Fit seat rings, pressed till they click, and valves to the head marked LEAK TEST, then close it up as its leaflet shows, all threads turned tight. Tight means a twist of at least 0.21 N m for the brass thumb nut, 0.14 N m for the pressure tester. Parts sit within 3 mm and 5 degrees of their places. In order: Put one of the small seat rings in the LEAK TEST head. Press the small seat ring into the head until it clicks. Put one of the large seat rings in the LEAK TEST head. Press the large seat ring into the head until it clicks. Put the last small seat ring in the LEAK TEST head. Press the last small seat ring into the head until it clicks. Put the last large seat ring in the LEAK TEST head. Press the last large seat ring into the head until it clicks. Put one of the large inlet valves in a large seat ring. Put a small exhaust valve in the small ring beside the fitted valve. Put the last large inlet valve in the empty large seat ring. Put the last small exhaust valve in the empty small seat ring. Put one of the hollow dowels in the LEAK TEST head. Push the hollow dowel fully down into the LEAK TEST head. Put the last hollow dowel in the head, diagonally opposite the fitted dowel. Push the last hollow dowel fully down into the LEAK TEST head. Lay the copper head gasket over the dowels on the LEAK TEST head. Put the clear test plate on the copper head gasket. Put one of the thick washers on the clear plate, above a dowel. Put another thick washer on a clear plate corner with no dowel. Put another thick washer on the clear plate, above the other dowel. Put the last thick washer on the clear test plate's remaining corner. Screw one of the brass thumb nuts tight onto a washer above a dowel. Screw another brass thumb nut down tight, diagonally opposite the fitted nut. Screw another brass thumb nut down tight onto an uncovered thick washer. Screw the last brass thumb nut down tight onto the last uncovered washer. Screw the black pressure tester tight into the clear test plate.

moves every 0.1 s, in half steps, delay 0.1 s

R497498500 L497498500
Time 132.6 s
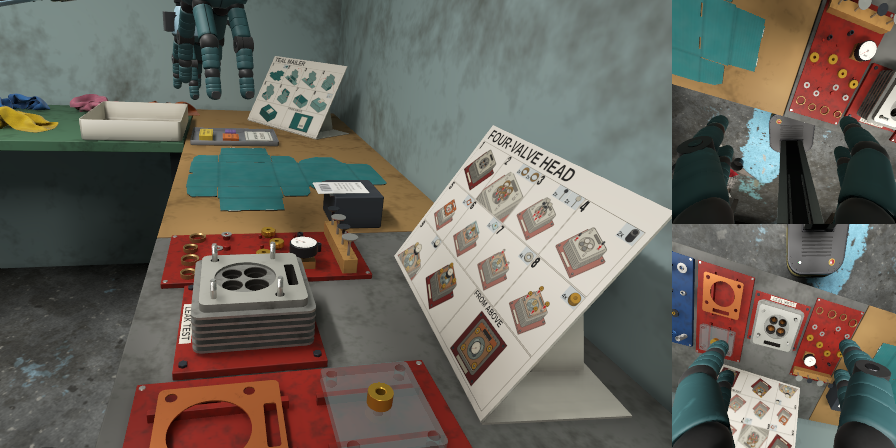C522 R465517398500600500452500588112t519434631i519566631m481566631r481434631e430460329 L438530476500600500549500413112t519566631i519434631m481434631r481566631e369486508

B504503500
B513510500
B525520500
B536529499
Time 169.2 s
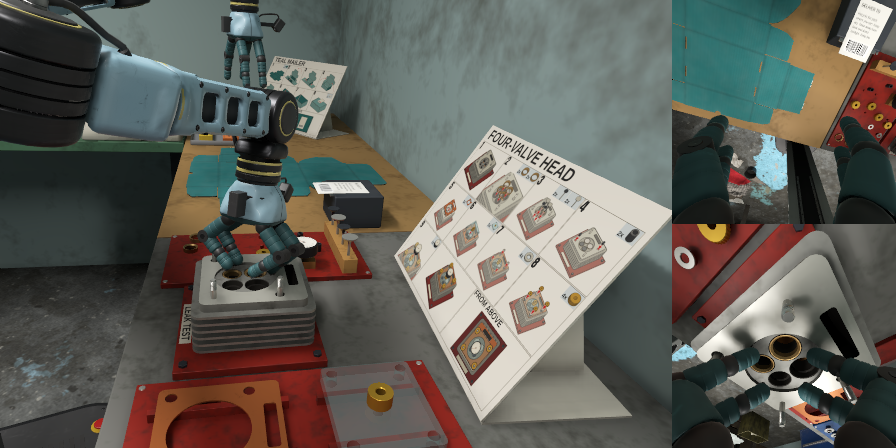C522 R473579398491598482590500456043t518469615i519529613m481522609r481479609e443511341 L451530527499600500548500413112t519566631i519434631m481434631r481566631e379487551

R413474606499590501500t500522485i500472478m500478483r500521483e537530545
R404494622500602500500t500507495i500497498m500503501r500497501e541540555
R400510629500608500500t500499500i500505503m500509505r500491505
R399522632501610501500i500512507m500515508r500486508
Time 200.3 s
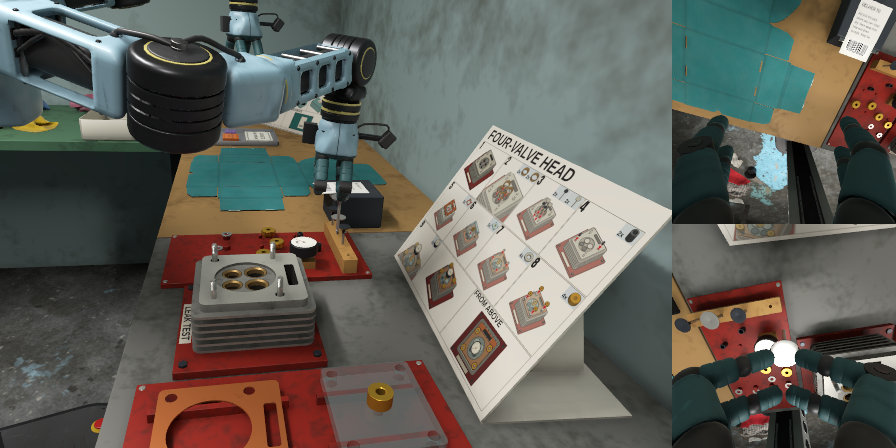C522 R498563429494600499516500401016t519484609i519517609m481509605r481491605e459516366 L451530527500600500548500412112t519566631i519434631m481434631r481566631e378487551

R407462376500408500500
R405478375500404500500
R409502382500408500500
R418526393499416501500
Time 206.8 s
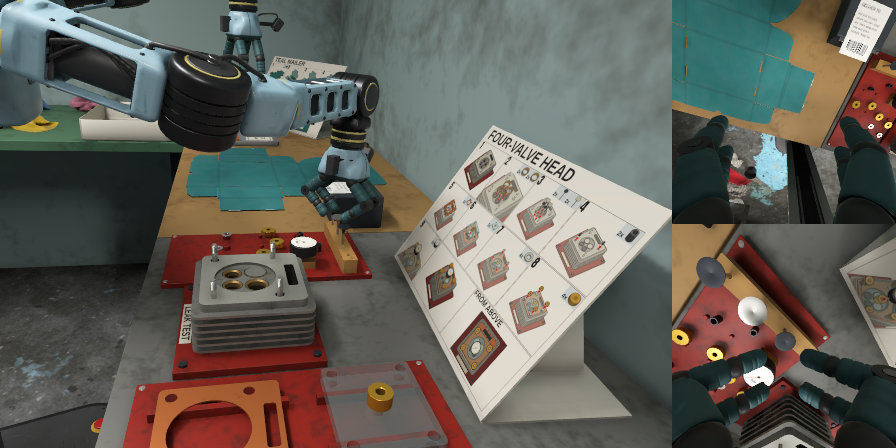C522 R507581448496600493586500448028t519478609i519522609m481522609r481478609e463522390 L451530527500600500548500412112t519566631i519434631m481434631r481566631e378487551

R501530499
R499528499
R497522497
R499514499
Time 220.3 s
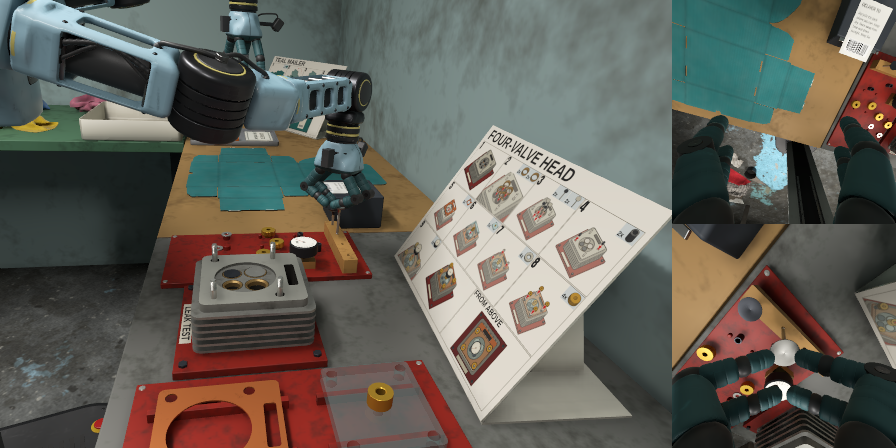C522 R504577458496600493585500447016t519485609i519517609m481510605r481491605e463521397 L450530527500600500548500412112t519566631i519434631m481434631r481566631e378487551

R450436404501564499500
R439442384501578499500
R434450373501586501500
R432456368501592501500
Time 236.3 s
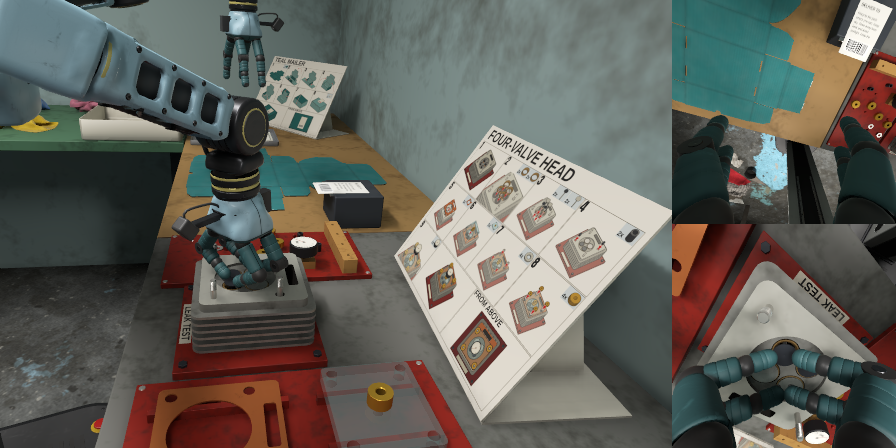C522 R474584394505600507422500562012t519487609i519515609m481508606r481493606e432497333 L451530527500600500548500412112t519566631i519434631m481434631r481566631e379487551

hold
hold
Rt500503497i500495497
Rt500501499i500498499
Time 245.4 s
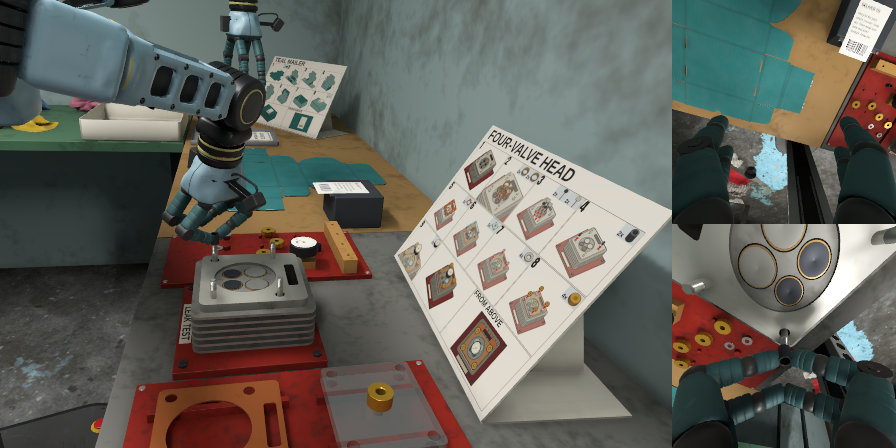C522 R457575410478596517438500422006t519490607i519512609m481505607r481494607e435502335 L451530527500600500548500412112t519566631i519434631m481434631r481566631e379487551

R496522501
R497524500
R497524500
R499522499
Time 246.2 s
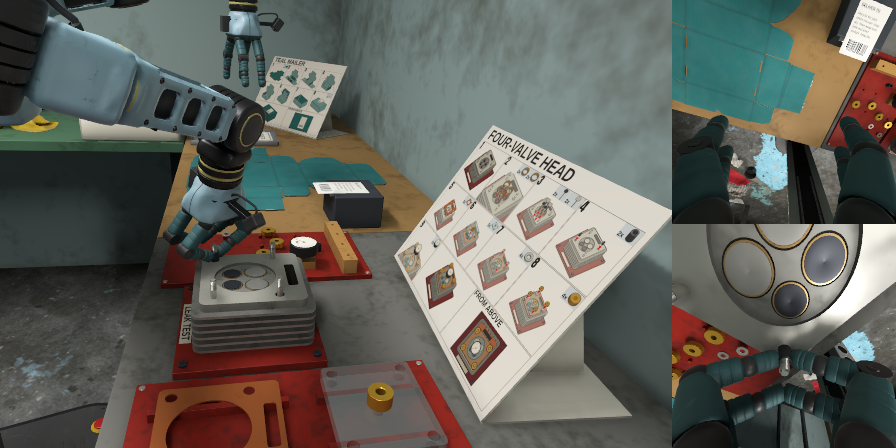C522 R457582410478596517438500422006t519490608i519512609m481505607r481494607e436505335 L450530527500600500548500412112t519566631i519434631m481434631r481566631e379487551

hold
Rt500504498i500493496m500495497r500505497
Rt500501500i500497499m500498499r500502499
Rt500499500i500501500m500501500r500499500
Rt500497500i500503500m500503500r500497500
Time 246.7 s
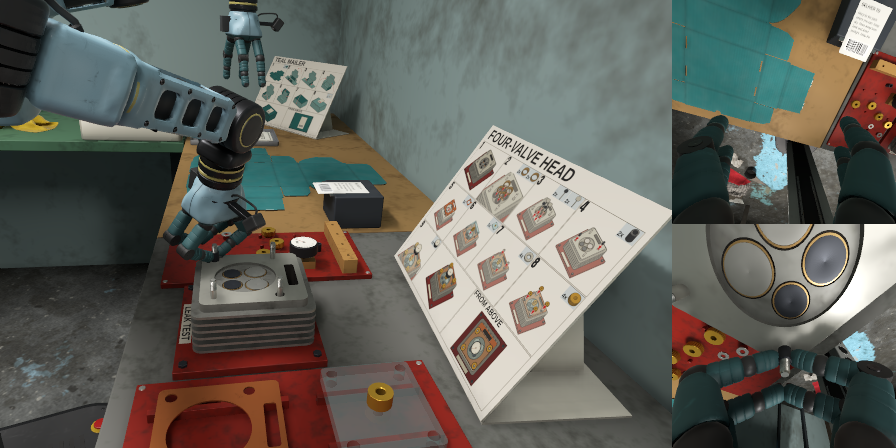C522 R457582410479596517438500422007t519489608i519513609m481506608r481493608e436505335 L451530527500600500548500412112t519566631i519434631m481434631r481566631e379487551

R497500500t500495500i500505500m500505500r500495500
Rt500494500i500506500m500509500r500492500
Rt500496501i500506501m500508501r500493501
Rt500499501i500505501r500494501
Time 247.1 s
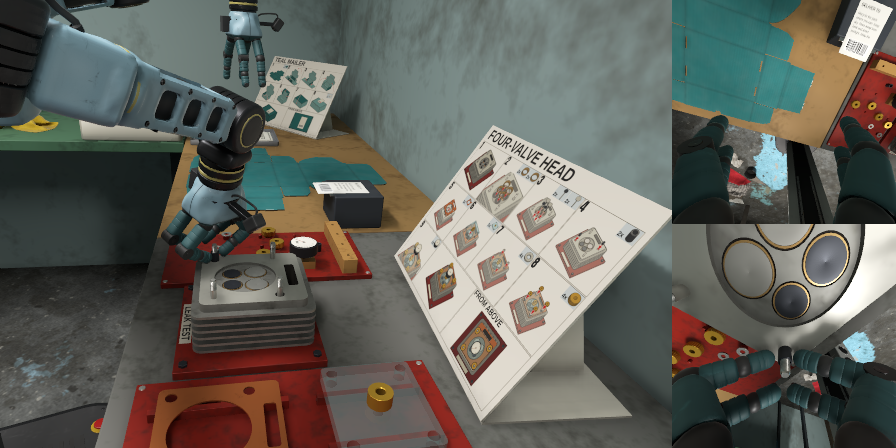C522 R457582410478596517438500422018t519483608i519517608m481513608r481487608e436505335 L451530527500600500548500412112t519566631i519434631m481434631r481566631e379487551

Ri500504501m500503501
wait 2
R497494500m500501500
R497488500
R497484500i500499500
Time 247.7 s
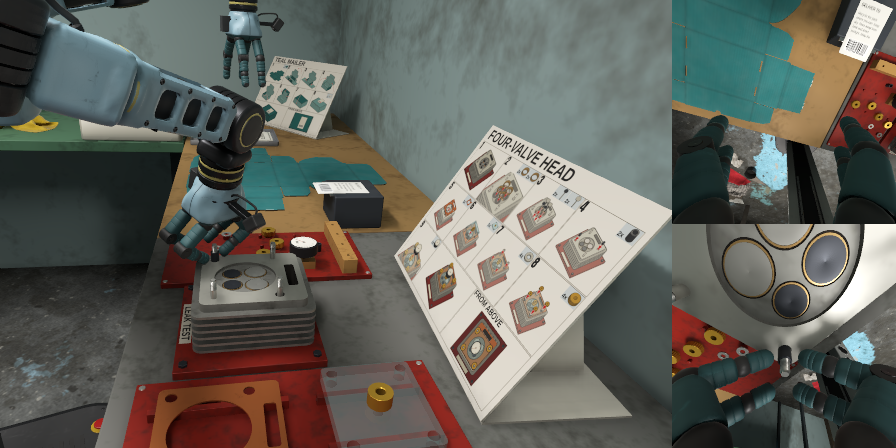C522 R457582410478596517438500422021t519484609i519521609m481516609r481484609e436504335 L451530527500600500548500412112t519566631i519434631m481434631r481566631e379487551

R497482500i500496500
R497486500
R497490500
hold
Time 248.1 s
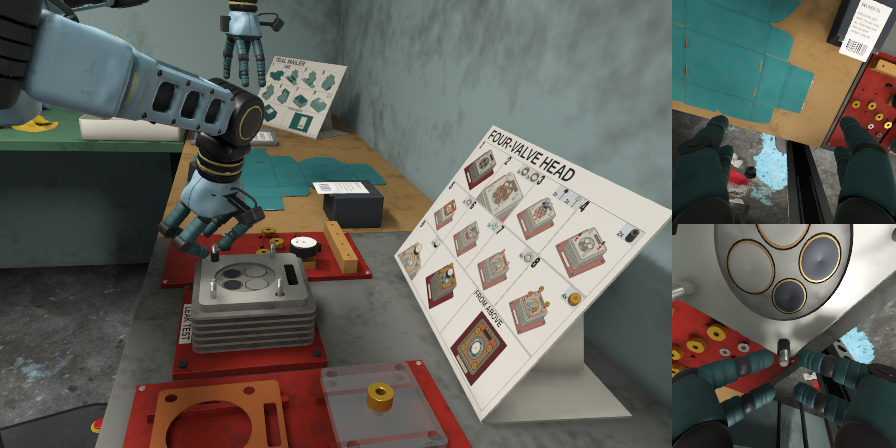C522 R457579410479596517438500422018t519484609i519518609m481517609r481484609e436503335 L451530527500600500548500412112t519566631i519434631m481434631r481566631e379487551

hold
hold
Rt500505500i500495500m500495500r500505500
hold
Rt500505500i500495500m500495500
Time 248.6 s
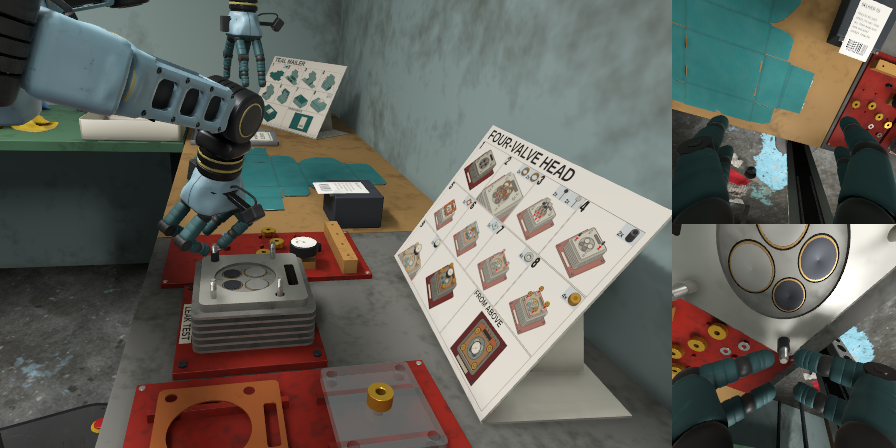C522 R457579410478596517438500422011t519487609i519514609m481514609r481486609e435503335 L451530527500600500548500412112t519566631i519434631m481434631r481566631e379487551

Rt500505500i500495500m500495500r500505500
Rt500505500i500495500m500495500r500505500
Rt500500499i500495500m500495500
Rt500499499i500500499m500495500r500505500
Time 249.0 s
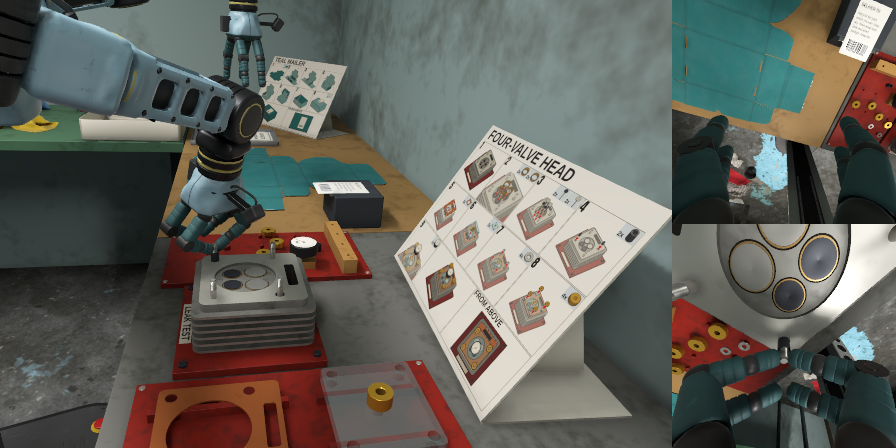C522 R457579410478596517438500422004t519490610i519510610m481509609r481492609e436503335 L451530527500600500548500412112t519566631i519434631m481434631r481566631e379487551

Rt500502499i500499499m500500499r500501500
Rt500504498i500497497m500498498r500502498
Rt500506497i500494496m500496496r500503496
Ri500493495m500495496r500505496
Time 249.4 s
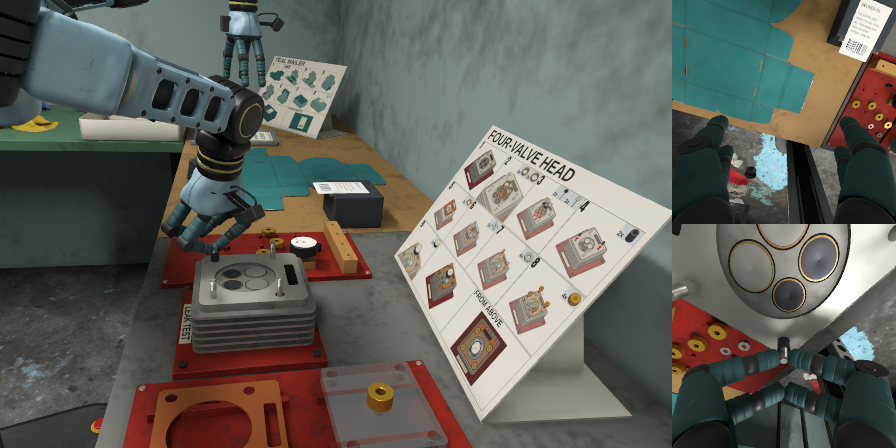C522 R457579410478596517438500422003t519491609i519510609m481506608r481494607e436503335 L451530527500600500548500412112t519566631i519434631m481434631r481566631e379487551

Rt500505497r500504497
hold
R497500500
R497502500
R497508500
R497512500
R499516499
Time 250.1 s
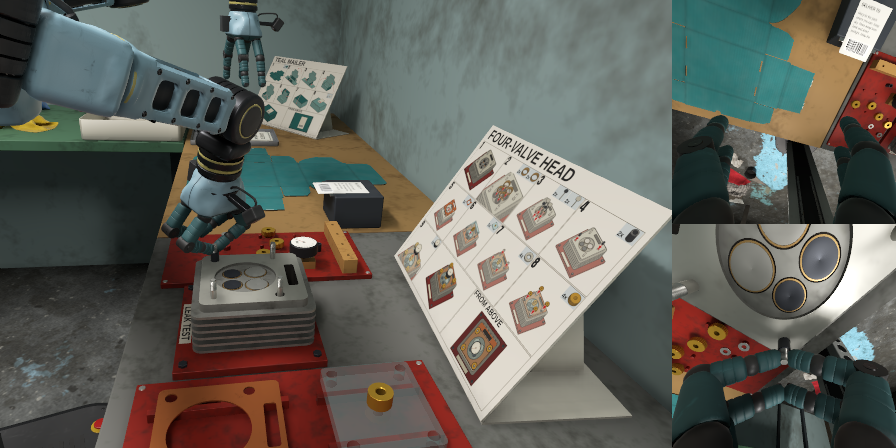C522 R457579410479596517438500422002t519491608i519510608m481506607r481494607e436503335 L450530527500600500548500412112t519566631i519434631m481434631r481566631e379487551

R499520499
R499522499
R499524499
R499522499
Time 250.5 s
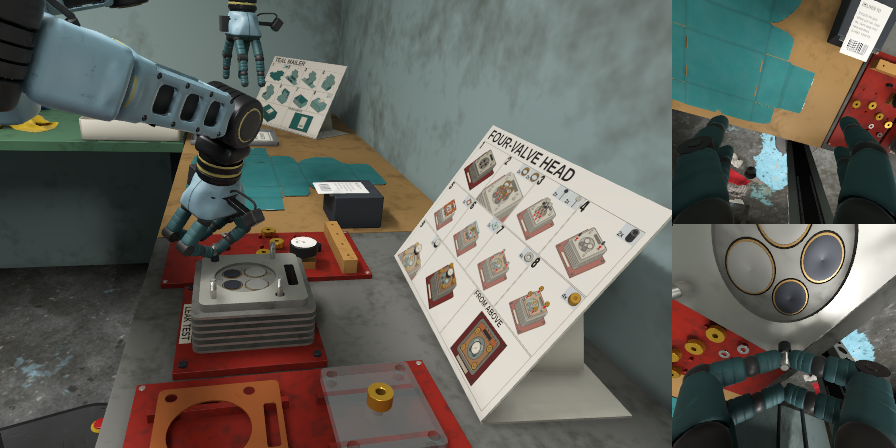C522 R457581410479596517438500422002t519492607i519510607m481506607r481494607e436504335 L450530527500600500548500412112t519566631i519434631m481434631r481566631e379487551

R499522499
hold
hold
R497520497t500502501i500495501m500499499r500501499
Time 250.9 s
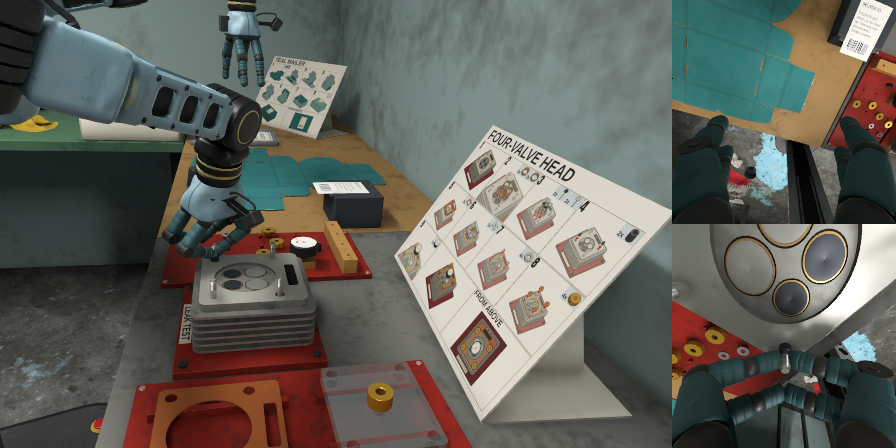C522 R457582410480597516438501422002t519492606i519511606m481506607r481494607e436505336 L450530527500600500548500412112t519566631i519434631m481434631r481566631e379487551

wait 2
R497512497t500501501i500498501r500501500
R497504497t500501500i500501500m500499500
R499500499t500498500i500502500m500502500r500498500
R499496499t500496500i500504500m500504500r500496500
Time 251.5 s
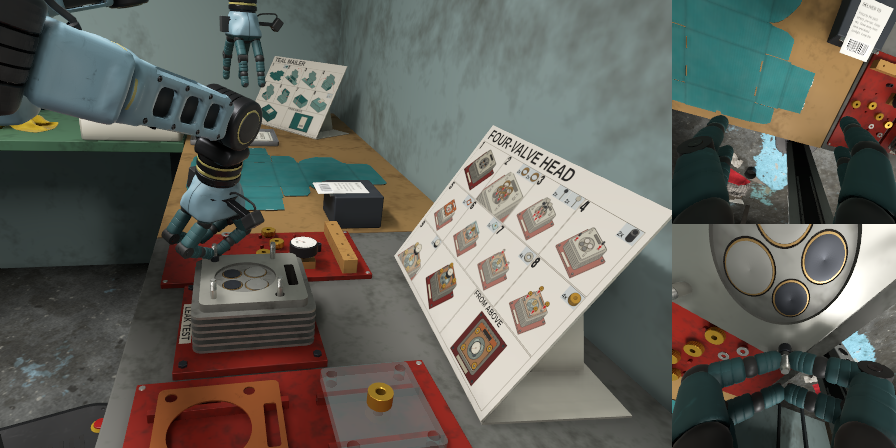C522 R457582410479596516438500422004t518491606i519512606m481507608r481493608e436505335 L451530527500600500548500412112t519566631i519434631m481434631r481566631e379487551

Rt500493501i500506501m500508500r500492500
Rt500492502i500508502m500508501r500492501
R496496501t500496502i500503502
Ri500500502r500496501
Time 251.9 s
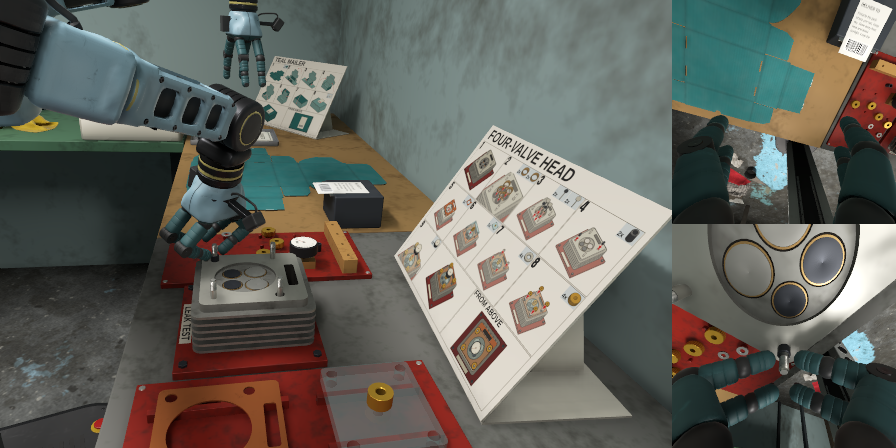C522 R457581410479596517438500422018t518483608i519518607m481515608r481486608e436504335 L451530527500600500548500412112t519566631i519434631m481434631r481566631e379487551

Rt500500501
Ri500499501
hold
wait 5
R496490501
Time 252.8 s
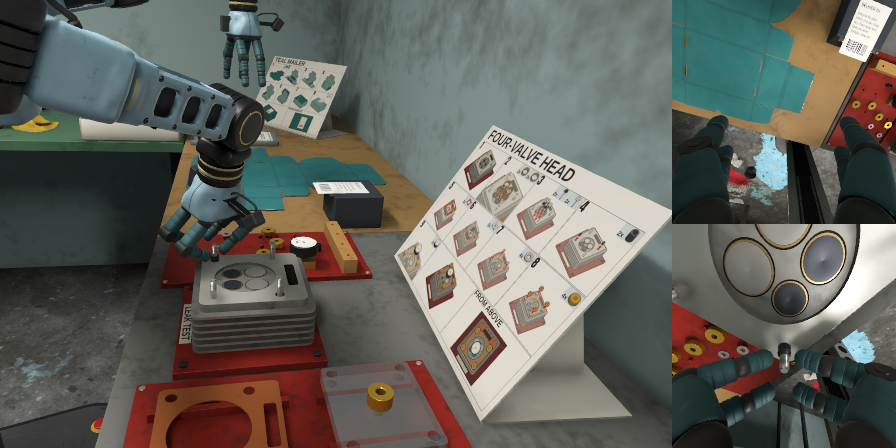C522 R457581410478596517438500422017t518483609i519517609m481516609r481484609e436504335 L451530527500600500548500412112t519566631i519434631m481434631r481566631e379487551

R497478503
R500460506
R505448509
R512438516
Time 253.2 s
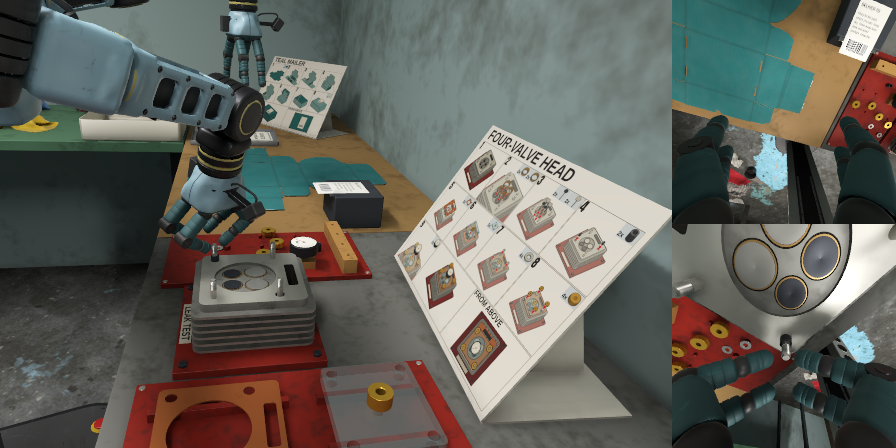C522 R457576411479596517438500422017t518483609i519517609m481516609r481484609e436503335 L451530527500600500548500412112t519566631i519434631m481434631r481566631e379487551

R521436525
R522446529
R519460526
R512478516
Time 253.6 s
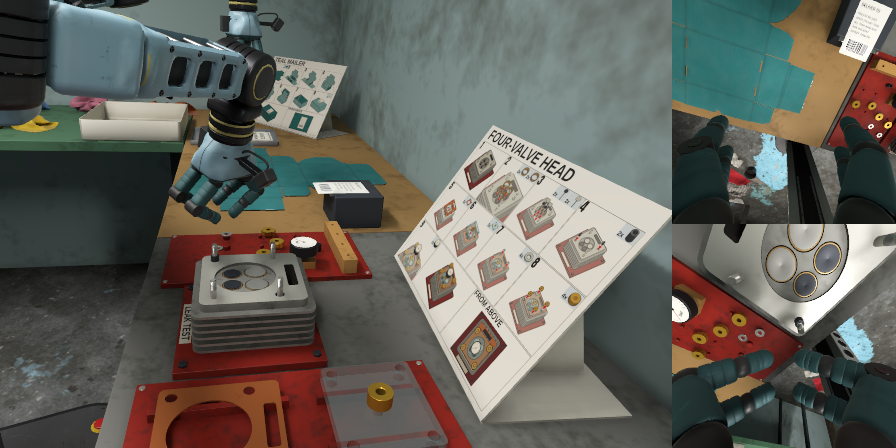C522 R461566415478596517438500422017t518483609i519517609m481516609r481484609e438506337 L451530527500600500548500412112t519566631i519434631m481434631r481566631e379487551

R504490507
hold
hold
hold
Rt500500501i500500501m500501501
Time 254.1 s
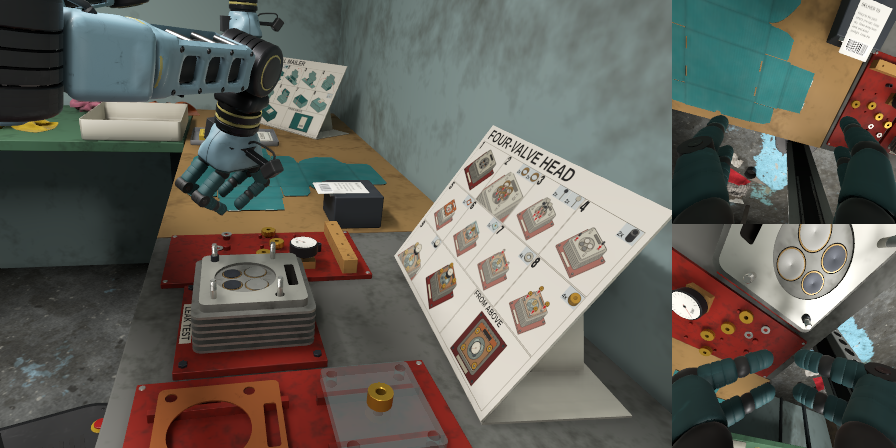C522 R462565416478596517438500422017t518483609i519517609m481516609r481484609e439506338 L451530527500600500548500412112t519566631i519434631m481434631r481566631e379487551

Rt500495508i500505508m500506508r500494508
Rt500480519i500520519m500521519r500479519
Rt500464521i500538522m500539522r500462522
Rt500458514i500540516m500540516r500460516
Rt500471505i500534506m500534506r500466506
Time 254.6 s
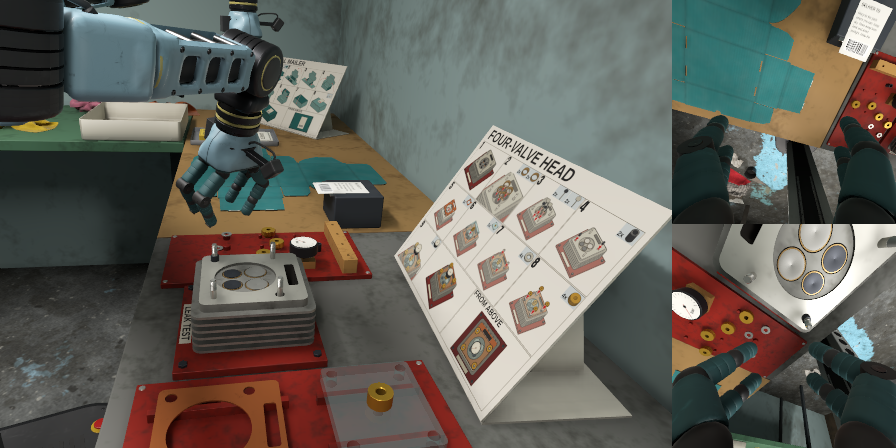C522 R462565416478596517438500422079t518451631i519547631m481547631r481453631e439506338 L451530527500600500548500412112t519566631i519434631m481434631r481566631e379487551

Rt500483500
Rr500491499
hold
Rt500505500i500494500m500494500r500506500
R503500506500506500500t500512500i500488500m500488500r500512500
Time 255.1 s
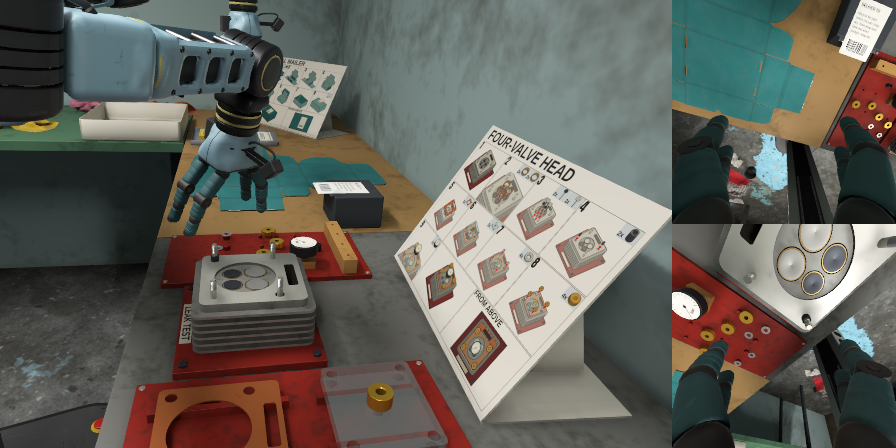C522 R462565416478596517438500422112t518435631i519565631m481565631r481435631e439506338 L451530527500600500548500412112t519566631i519434631m481434631r481566631e379487551

R508500512501510501500i500488500r500512500
R511502517503516503500t500511500i500489500m500489500r500511500
R512502519503516503500t500511500i500489500m500489500r500511500
R512502519503518503500t500511500i500489500m500489500r500511500
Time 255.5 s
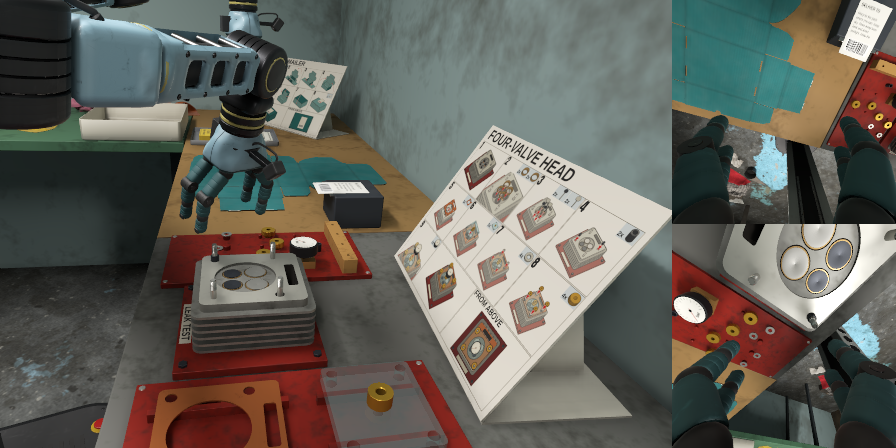C522 R464566418478596520432500427085t518449631i519551631m481552631r481449631e440508339 L451530527500600500548500412112t519566631i519434631m481434631r481566631e379487551

R515502522503520503500t500511500i500489500m500489500r500511500
R519504526506524503500t500511500i500489500m500489500r500511500
R525506532507530504500t500511500i500489500m500489500r500511500
R529506536508534506500t500511500i500489500m500489500r500511500
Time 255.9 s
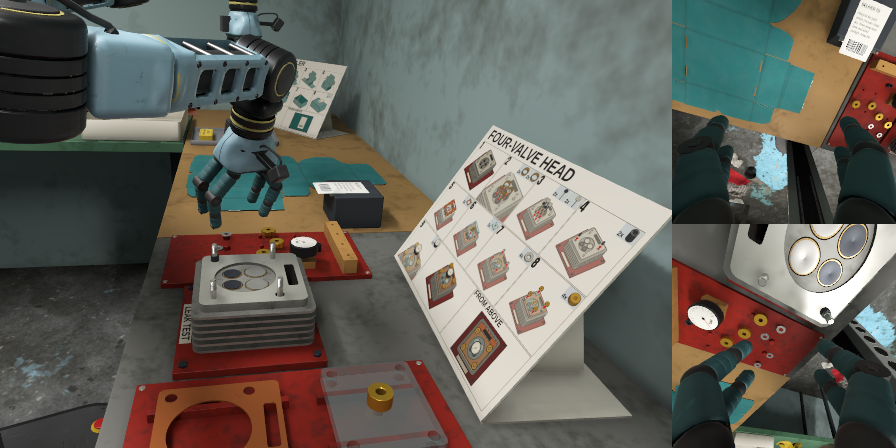C522 R467566422479594525423500436060t518463631i519539631m481539632r481461631e442511341 L451530527500600500548500412112t519566631i519434631m481434631r481566631e379487551

R530508537508536506500t500512500i500488500m500488500r500512500
R530508537508538503500t500512500i500488500m500488500r500512500
R530508537508538503500t500513500i500488500m500488500r500512500
R532508539508540503500i500487500m500487500r500513500
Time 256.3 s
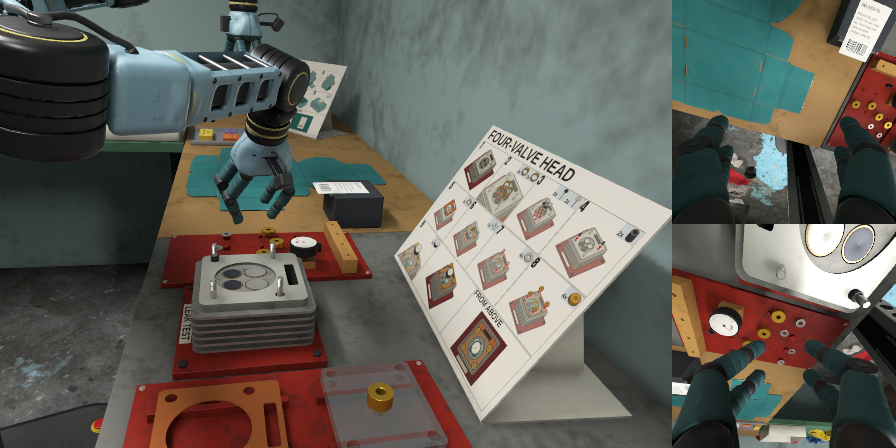C522 R473568429483593534411500455032t518477632i519526632m481526632r481474632e444515344 L451530527500600500548500412112t519566631i519434631m481434631r481566631e379487551

R533510540511540503500t500506499i500494499m500494499r500506499
R534512542510542502500t500504499i500494499m500494499r500506499
R534512542511542500500t500504499i500496499m500496499r500504499
R534512542511542500500t500506498i500491497m500491497r500509497
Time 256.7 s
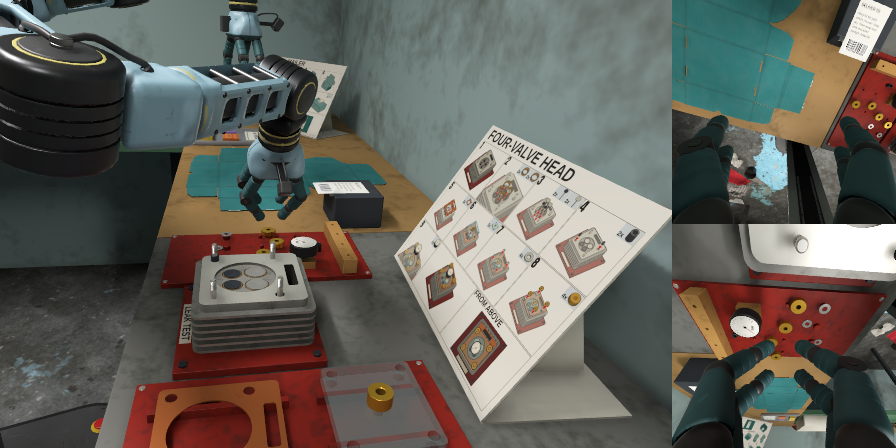C522 R479570436490590542403500478017t518484631i519518631m481518631r481482631e446518347 L451530527500600500548500412112t519566631i519434631m481434631r481566631e379487551

R533512540511542500500t500501500i500498500m500498500r500502500
R532514539511542500500t500503499i500494498m500494498r500506498e510514516
R532516539510540499500t500499501i500501501m500500501r500499501
R532516539511540497500t500498501i500502501m500501501r500498501
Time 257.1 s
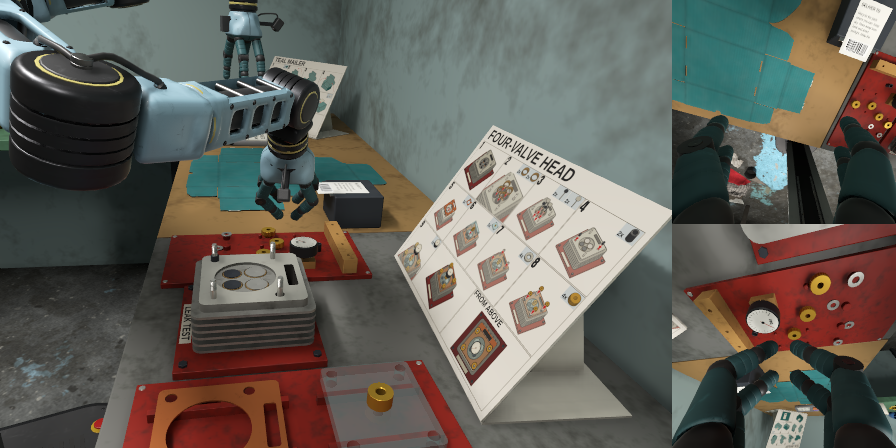C522 R486573443501587549400500502009t518487630i519513630m481513630r481487630e447521349 L451530527500600500548500412112t519566631i519434631m481434631r481566631e379487551

R532516539511540497500
R529518536511540497500m500502501
R528520535510538496500
R525522532509534497500
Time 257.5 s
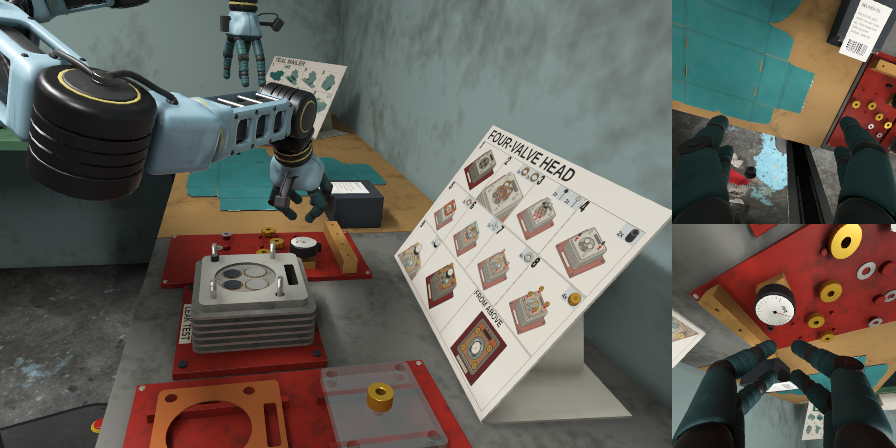C522 R492576450514584553403500525014t518485631i519515631m481515631r481485631e449525353 L451530527500600500548500412112t519566631i519434631m481434631r481566631e379487551

R525522532507532496500
R523524530507532496500
R522524529507532496500
R518522522507526496500
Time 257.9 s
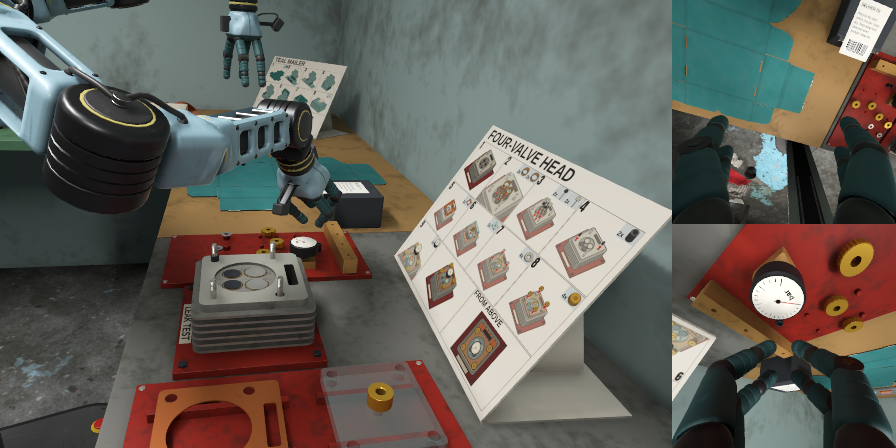C522 R497580455525581553410500543014t518485631i519515631m481515631r481485631e449530357 L451530527500600500548500412112t519566631i519434631m481434631r481566631e379487551

R512520516506520497500
R507520510503512497500
R504520507501510499500
R504520507501508499500
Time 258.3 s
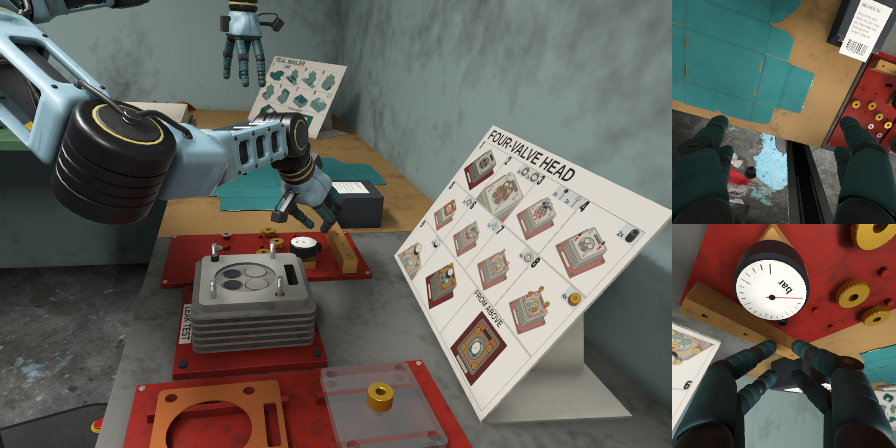C522 R499584458531580552414500551014t518485631i519515631m481515631r481485631e449533360 L451530527500600500548500412112t519566631i519434631m481434631r481566631e379487551

R504518507501508499500
R501512504
hold
hold
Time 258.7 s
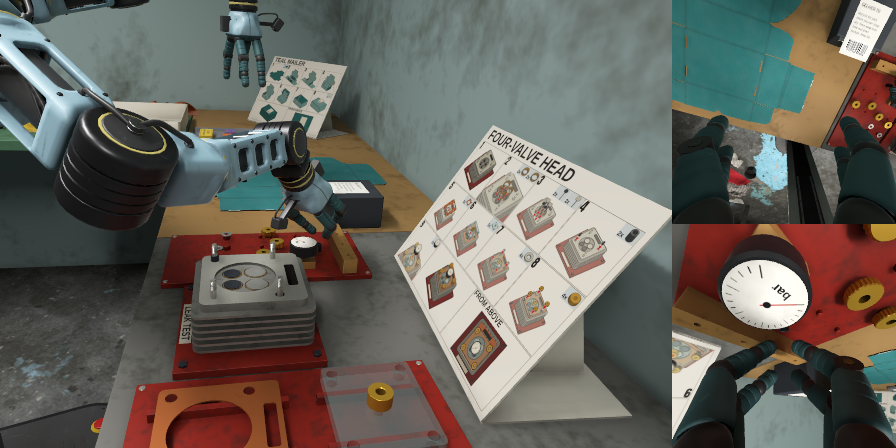C522 R500586458533579551416500554014t518485631i519515631m481515631r481485631e449535361 L451530527500600500548500412112t519566631i519434631m481434631r481566631e379487551

hold
R499510501
R499522501
R499530501
R497528500
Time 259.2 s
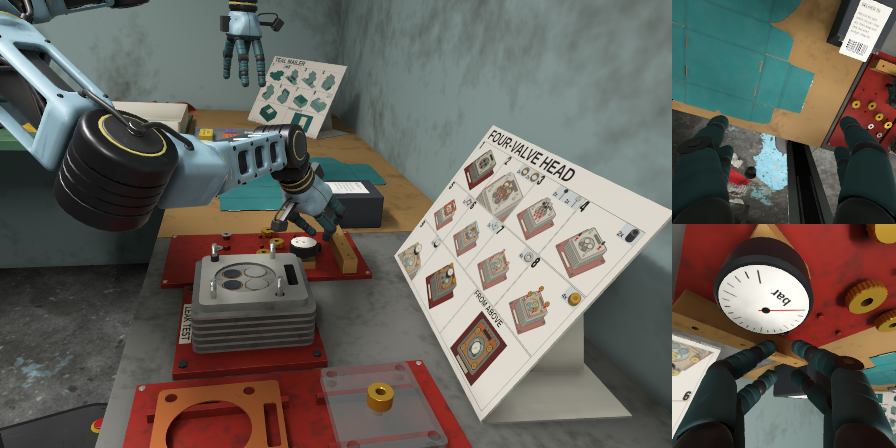C522 R500589459533579551416500554014t518485631i519515631m481515631r481485631e448536362 L451530527500600500548500412112t519566631i519434631m481434631r481566631e379487551

R499520499
R499514499
hold
hold
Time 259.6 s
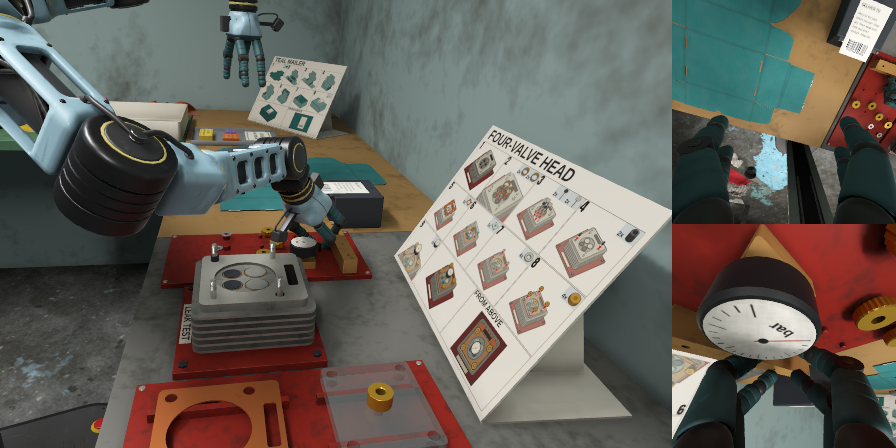C522 R500593459533579551416500554014t518485631i519515631m481515631r481485631e448537362 L451530527500600500548500412112t519566631i519434631m481434631r481566631e379487551

hold
Rt500505500i500496500m500495500r500504500
hold
Rt500505500i500496500m500495500
Rt501500500i500501500m500495500r500505500
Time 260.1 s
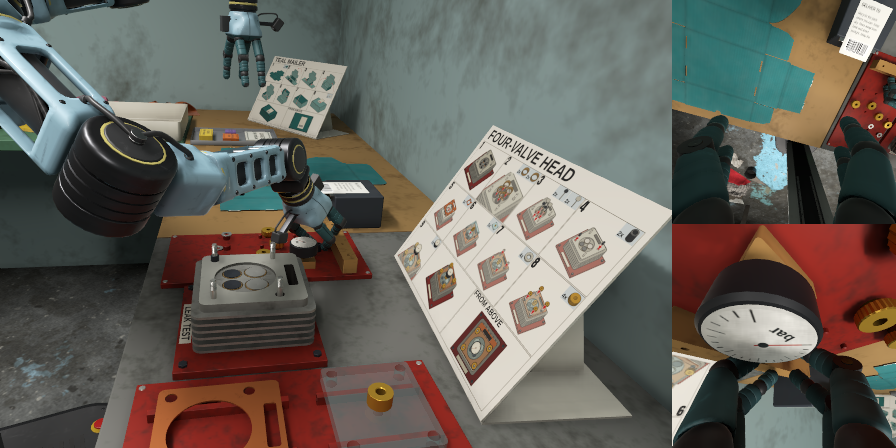C522 R500593459533579551416500554009t518488631i519514631m481512631r481487631e448537362 L451530527500600500548500412112t519566631i519434631m481434631r481566631e379487551

Rt500499500m500495500
Rm500495500r500505500
Rm500495500r500505500
Rm500497500r500505500
